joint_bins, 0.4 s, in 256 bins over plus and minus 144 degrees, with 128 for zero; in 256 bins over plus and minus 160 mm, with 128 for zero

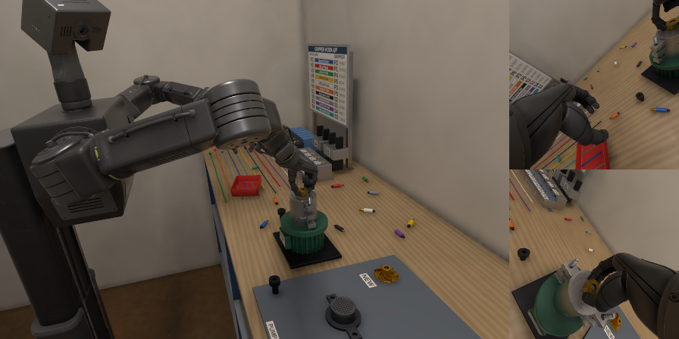R joints 107 19 -121 97 66 -46 73, 561 -3 186, -2 -1 -100, 94 35 -2, 20, tips 14 24 103, 19 56 104, 5 57 104, -8 34 51, -17 33 46. L joints 121 76 -122 133 61 -64 65, 451 270 241, 0 0 -100, -100 0 0, 38, tips 12 -14 104, 20 -65 106, 6 -65 106, -9 -34 55, -18 -33 50. Torso joints 832. Base. Camera 284 -818 604, 17 91 -37, 97 -22 -9

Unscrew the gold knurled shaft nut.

117 131 142 116 162 123 57 16 128 128 128 128 128 128 128 127 128 128 129 126 127 129 125 128 128 128 128 128 128 128 122 128 128 128 128 128 128 128 128 128 128 128 128 128 128 128 128 128 128 128
